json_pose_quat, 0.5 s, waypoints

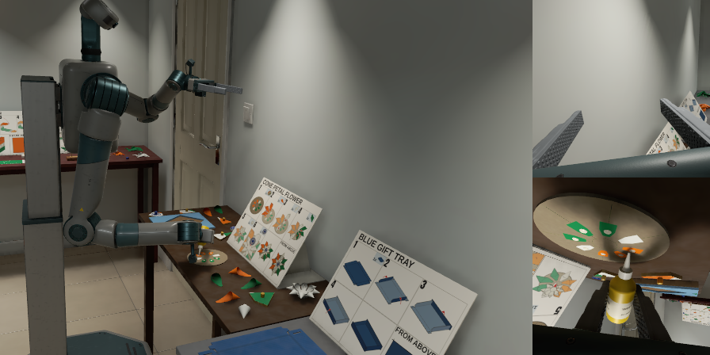R 428 -126 55, 45 78 -42, -87 50 0, 37. L 586 60 593, 66 -75 -7, -75 -66 3, 128. Camera -122 -1799 758, 42 87 -25, 91 -41 7
{"right": {"position": [0.428, -0.126, 0.055], "rotation": [0.465, -0.423, 0.730, 0.267], "gripper": 0.037}, "left": {"position": [0.586, 0.060, 0.593], "rotation": [0.289, 0.671, -0.292, 0.617], "gripper": 0.128}}

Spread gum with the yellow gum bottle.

{"right": {"position": [0.440, -0.137, 0.056], "rotation": [0.466, -0.423, 0.729, 0.268], "gripper": 0.028}, "left": {"position": [0.585, 0.059, 0.593], "rotation": [0.289, 0.671, -0.293, 0.617]}}
